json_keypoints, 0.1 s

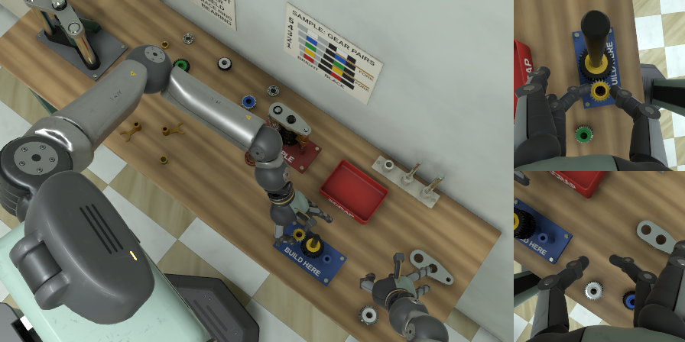R 521 -256 97, 30 36 -88, 77 -64 0, 30, tips 0 -25 145, 23 102 129, 0 23 146, -23 101 131. L 447 -45 73, 0 -47 -88, -100 0 0, 26, tips 0 24 145, 23 -78 145, 0 -20 147, -23 -77 145. Base. Camera 154 -229 1448, 22 26 -94, 76 -65 0
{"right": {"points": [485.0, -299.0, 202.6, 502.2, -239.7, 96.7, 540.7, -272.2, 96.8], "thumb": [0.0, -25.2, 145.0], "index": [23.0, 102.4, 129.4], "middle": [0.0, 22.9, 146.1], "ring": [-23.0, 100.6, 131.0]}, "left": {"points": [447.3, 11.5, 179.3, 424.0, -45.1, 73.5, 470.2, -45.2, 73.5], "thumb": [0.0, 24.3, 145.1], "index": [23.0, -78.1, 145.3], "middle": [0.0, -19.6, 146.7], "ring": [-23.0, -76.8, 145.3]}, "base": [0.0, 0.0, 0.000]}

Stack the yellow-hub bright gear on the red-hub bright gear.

{"right": {"points": [485.0, -299.0, 202.7, 501.2, -239.0, 96.7, 541.7, -273.0, 96.8], "thumb": [0.0, -27.2, 145.0], "index": [23.0, 102.5, 129.6], "middle": [0.0, 24.9, 147.1], "ring": [-23.0, 103.3, 128.4]}, "left": {"points": [447.3, 11.5, 179.6, 431.6, -45.2, 73.8, 462.9, -45.2, 73.8], "thumb": [0.0, 16.5, 142.8], "index": [23.0, -78.0, 145.4], "middle": [0.0, -9.6, 143.7], "ring": [-23.0, -76.9, 145.7]}, "base": [0.1, 0.0, 0.000]}
